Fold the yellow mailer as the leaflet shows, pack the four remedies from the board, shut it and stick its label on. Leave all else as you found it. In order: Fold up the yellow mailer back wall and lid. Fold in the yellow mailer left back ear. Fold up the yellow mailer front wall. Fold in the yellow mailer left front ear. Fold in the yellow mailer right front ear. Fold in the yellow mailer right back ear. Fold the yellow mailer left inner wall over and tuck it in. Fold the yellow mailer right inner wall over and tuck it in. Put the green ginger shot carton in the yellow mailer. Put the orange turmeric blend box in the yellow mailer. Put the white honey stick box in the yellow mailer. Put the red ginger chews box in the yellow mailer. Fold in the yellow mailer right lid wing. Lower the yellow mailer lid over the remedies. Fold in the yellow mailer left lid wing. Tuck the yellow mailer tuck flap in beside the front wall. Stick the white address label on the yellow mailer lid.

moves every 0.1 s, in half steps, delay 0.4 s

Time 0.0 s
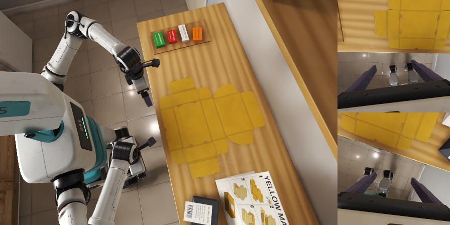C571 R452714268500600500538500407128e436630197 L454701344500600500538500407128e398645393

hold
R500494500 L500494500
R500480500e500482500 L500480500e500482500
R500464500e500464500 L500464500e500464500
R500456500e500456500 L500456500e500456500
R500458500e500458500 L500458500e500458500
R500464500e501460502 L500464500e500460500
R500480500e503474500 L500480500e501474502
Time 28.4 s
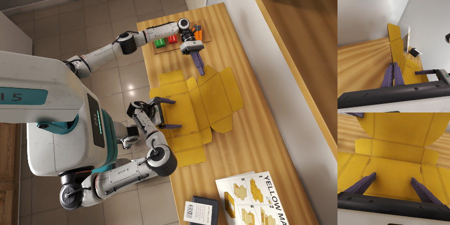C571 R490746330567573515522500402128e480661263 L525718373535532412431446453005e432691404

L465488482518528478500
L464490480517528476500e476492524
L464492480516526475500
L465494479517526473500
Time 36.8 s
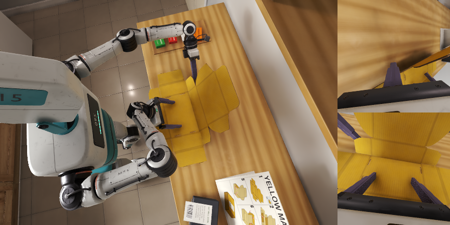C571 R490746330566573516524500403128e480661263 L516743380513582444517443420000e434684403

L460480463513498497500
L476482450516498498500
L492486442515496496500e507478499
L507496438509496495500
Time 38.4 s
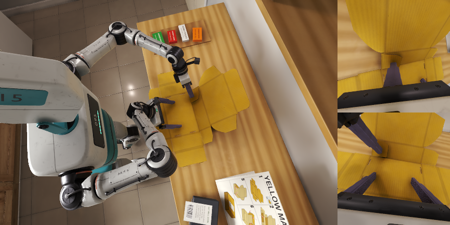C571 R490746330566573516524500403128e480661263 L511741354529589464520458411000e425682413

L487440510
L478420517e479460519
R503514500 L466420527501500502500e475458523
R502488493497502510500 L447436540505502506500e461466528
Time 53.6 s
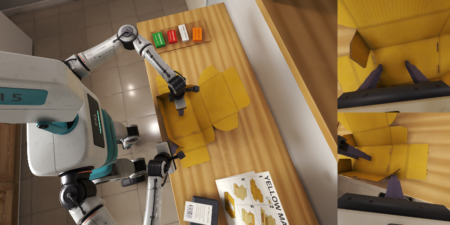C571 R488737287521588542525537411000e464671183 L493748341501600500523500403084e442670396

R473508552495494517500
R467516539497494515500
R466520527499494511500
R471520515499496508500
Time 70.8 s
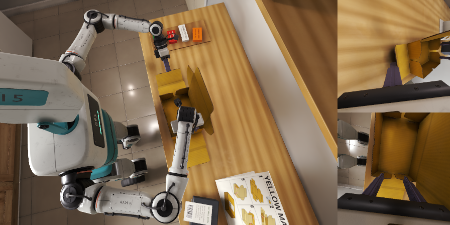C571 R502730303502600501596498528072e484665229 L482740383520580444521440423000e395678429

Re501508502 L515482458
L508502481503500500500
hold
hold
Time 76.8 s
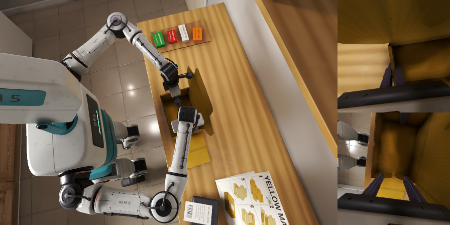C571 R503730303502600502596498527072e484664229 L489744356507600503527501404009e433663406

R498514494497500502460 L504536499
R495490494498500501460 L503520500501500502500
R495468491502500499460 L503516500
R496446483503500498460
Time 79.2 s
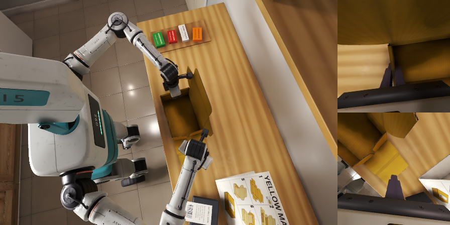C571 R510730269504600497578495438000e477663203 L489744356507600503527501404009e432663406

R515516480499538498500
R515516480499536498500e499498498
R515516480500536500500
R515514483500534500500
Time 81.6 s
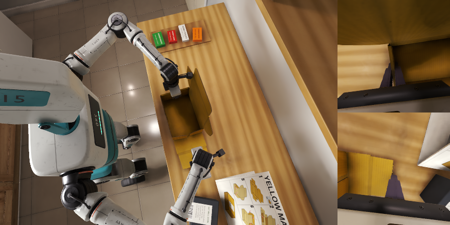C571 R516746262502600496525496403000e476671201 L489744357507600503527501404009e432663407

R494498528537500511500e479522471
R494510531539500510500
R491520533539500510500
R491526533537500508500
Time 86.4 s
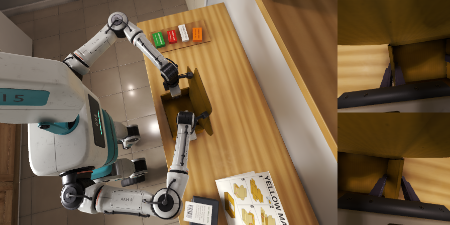C571 R505745304507600503526501403051e484664230 L490744357507600503527501404009e432663406

R504496492497500500460
R504494489497500500460
R504496489499500498472
R503500495
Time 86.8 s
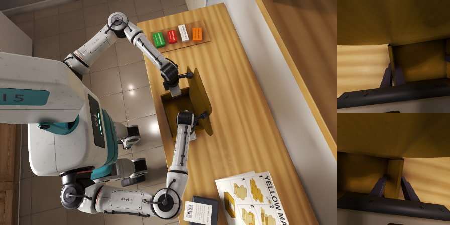C571 R505745304507600503526501403051e484664230 L490744357507600503527501404009e432663406

hold
R501498504498500501500
hold
hold
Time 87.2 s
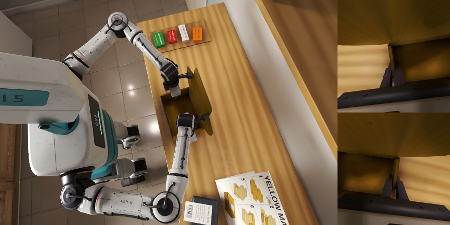C571 R505744302507600503526501403013e484664228 L490744357507600503527501404009e432663407

hold
hold
R501512502
R503522498
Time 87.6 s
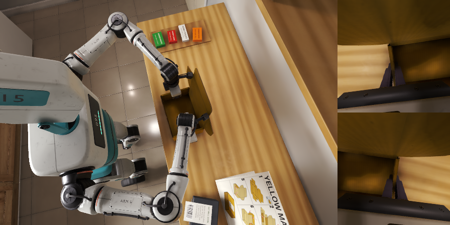C571 R505744301507600501526499403009e484664228 L490744357507600503527501404009e432663406

R502532496
R502540496
R502546496
R502552496
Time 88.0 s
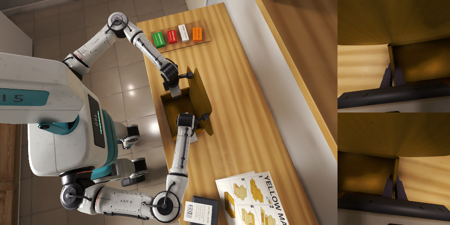C571 R505744301507600502527500404009e484664228 L490744357507600503527501404009e432663406

hold
hold
hold
R502544496498502501540 L500512500501500502540
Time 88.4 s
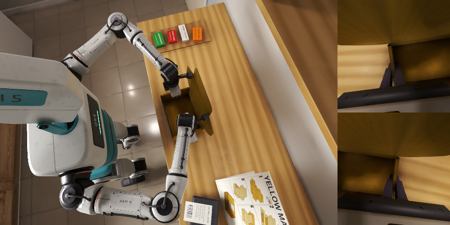C571 R505744301507600502527500404009e484664228 L490744357507600503527501404009e432663406

R502538496498502501540 L500510500501500502540
R502534496501502502540 L500508500501500502540
R502528496501502502540 L501506502501500502540
R502502503502500499537 L501504502501500502540
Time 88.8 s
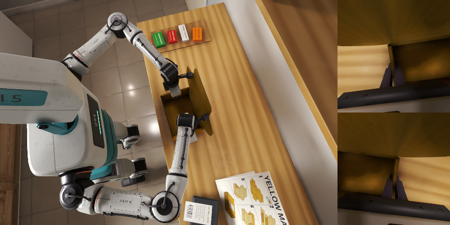C571 R505744301508600502527500404009e484665228 L490744357507600503527501404009e433663406

R499494506 L503496500500500500540
R500488503 L502494499500500500522
R501484502 L502490499
R500486503 L503468500
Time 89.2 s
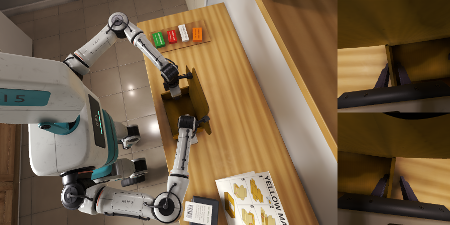C571 R506747300507600502526500403049e484666227 L490745357507600503527501404038e432663406

R500484503 L502444503e493470501
R498460501e497474500 L502432503498502501500e490464500
R498436501e494462499 L502430506
R498424501 L497426515499500498500
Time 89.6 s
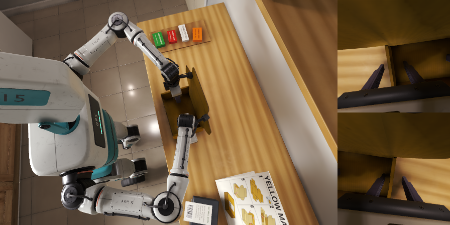C571 R506745301507600502526500404060e484665228 L490743357507600504527502404070e432662406

R497422500 L490420526501500494500
R493416491500502500500 L485418535502502493500
R488408479500502497500 L482418542502500493500
R483404470501500494500e479450463 L481418543503500490500
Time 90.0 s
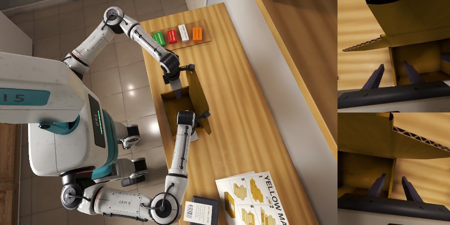C571 R505734302507600502526500404060e483660228 L491727358507600503526501403070e431656406

R481404467502500493500 L481416543503500490500
R481402467502500493500 L481416543504500492500e457470516
R483402465499500493500 L481418543504500492500e457470514
R481402467499500493500 L482418545504500492500e459476512
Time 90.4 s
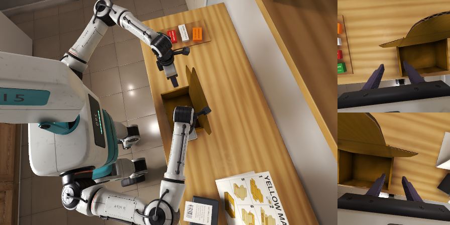C571 R504715299509600503526500403060e481652225 L487709366513599503526500403070e423649411

R479404468502500493500 L481416546504500492500
R480404465502500493500 L481416543504500492500
R483410465501500494500 L483422539502500493500
R489444480 L488454527501500494500
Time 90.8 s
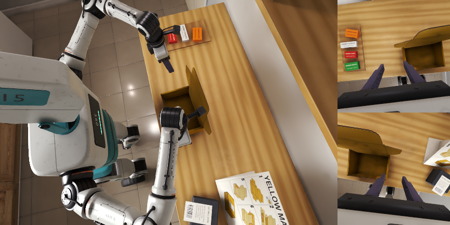C571 R499693291515599504526500403060e476641217 L483690376520598506526500403070e412643416

L496486511
R503502500
hold
hold
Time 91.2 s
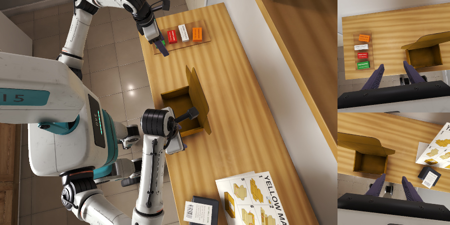C571 R495673284520598506526500403060e470634211 L479673385526596507525500403070e405640418

hold
L499500498
R498500501
L497498500
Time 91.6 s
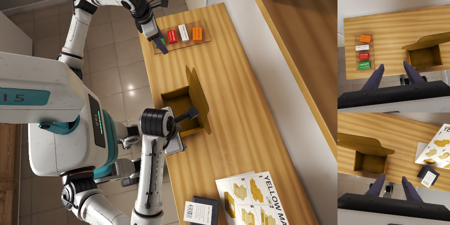C571 R495672284520598505526500403060e469633211 L479673385527596507525500403070e404640418

hold
hold
hold
B501500497
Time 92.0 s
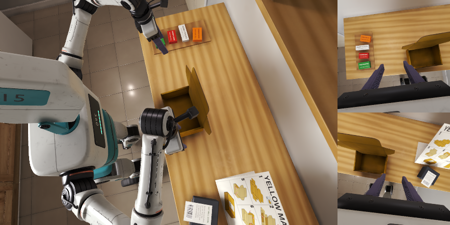C571 R495672284520598505526500403060e469633211 L479672385527596507526500403070e404639418

B508500484
B517499468
R505504496 L508502497 B523499459
R505504496 B521499462
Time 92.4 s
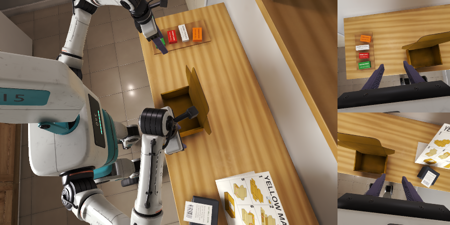C571 R495672284520598505526500403060e469633211 L478672385527596507525500403070e404639418

B513500477
L494498502
R495496504 L492498503
L497500502
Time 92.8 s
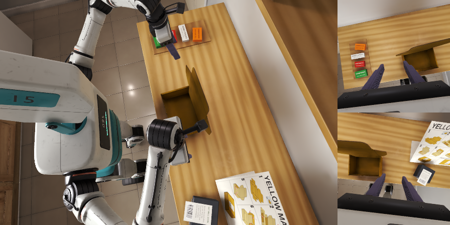C571 R500672276520598503518500402060e468633205 L492672378527596505518500402070e420639417

hold
hold
hold
L498502504500498500528
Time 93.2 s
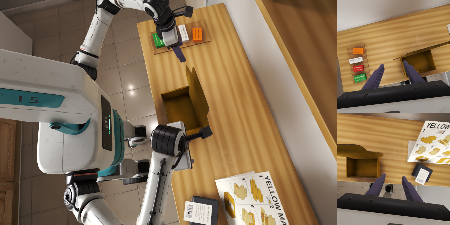C571 R502672272520598503514500401060e468633203 L498672375527596504514500401070e428639416

L489516524498484501500
L479532547498470501500
L475538558497466502500
L475538558497464502500
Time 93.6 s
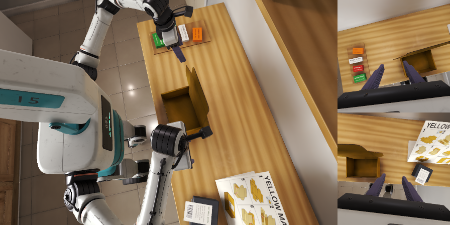C571 R502672272520598503514500401060e468633203 L498672375527596504514500401070e428640416

L476538557497464502500
L475538558497464502500
L475538558498464501500
L474536557498464501500
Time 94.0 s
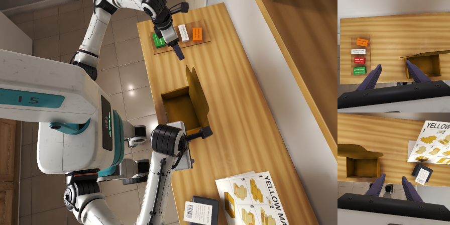C571 R502672272520598503514500401060e468633203 L494679385525597508535498406098e424644420

L475536556497464502500e465522517
L474538557497466502500e466520515
L474538557498466501500
L475536556498464501500
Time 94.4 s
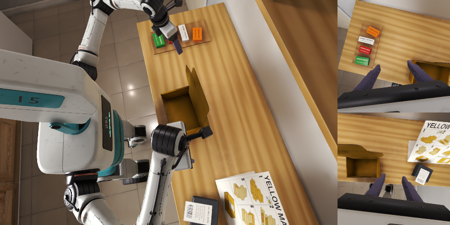C571 R502672272520598503514500401060e468633203 L488687397521597512559497419098e416650426

L475536556497464502500
L474538557497464502500
L474538557497464502500
L474538557500464503500
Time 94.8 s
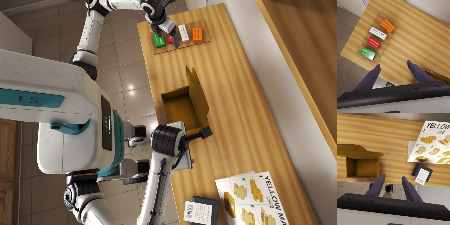C571 R502672272520598503514500401060e468633203 L483695408517597514576496435098e409655429

L475538556500464503500
L475536556497464502500
L474536554497466502500
L474538554498466501500
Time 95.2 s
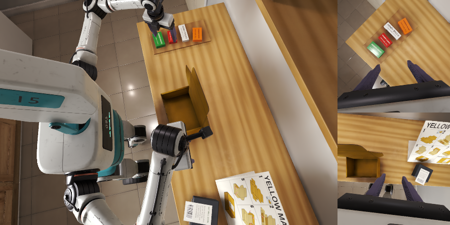C571 R502672272520598503514500401060e468633203 L477704422510598516593496462098e403661431

L475538556498464501500
L475538556498464501500
L475538556498464501500
L476540553498466501500
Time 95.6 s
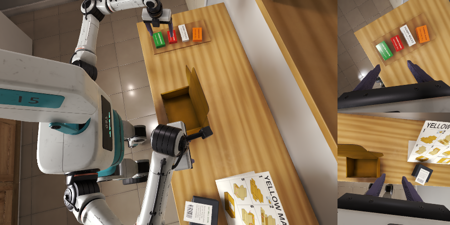C571 R502672272520598503514500401060e468633203 L471712434504599516599498488098e398665432

L481552541498474501500
L486558527498484501500
L493538513500492500500
L498512504
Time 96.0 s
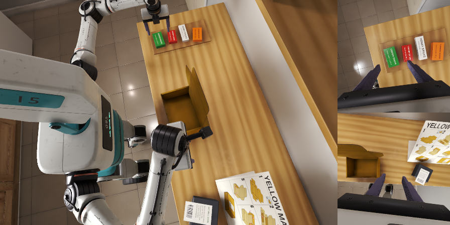C571 R502672272520598503514500401060e468633203 L466721447498599514599499516098e394668433

L502500499
hold
hold
hold
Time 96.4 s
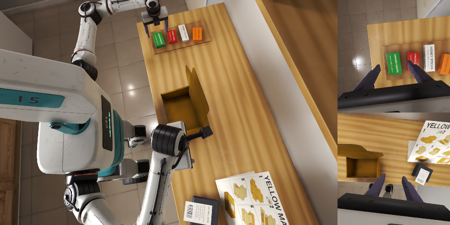C571 R502672272520598503514500401060e468633203 L463730452496599513596500527098e392670433

hold
hold
hold
L500524500500500500480
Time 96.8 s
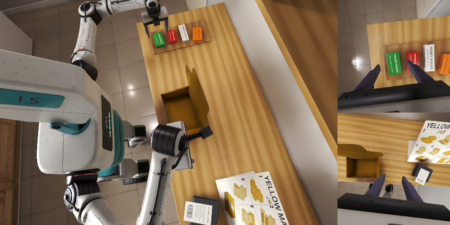C571 R502672272520598503514500401060e468633203 L464730452496599513596500527098e392671433

L502548499
L500552500
L500544500500502500500
L500538500
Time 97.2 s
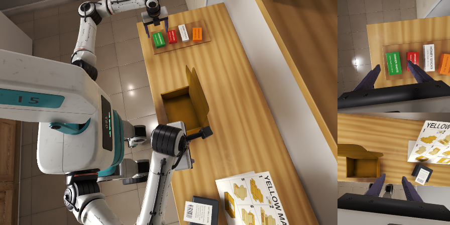C571 R502672272520598503514500401060e468633203 L464731452497599513596500527098e392671433

L500534500
L500520500
L500506500
hold
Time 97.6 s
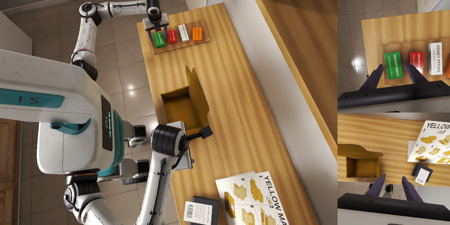C571 R502672272520598503514500401060e468633203 L464740452496599513596500526078e392672433

L500500500
L500500500500500500497
hold
hold
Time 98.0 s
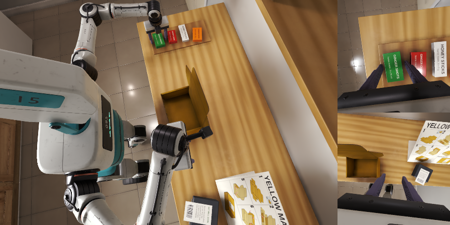C571 R502672272520598503514500401060e468633203 L464745452496599513597500526078e392672433

hold
hold
L500500500500500500497
hold
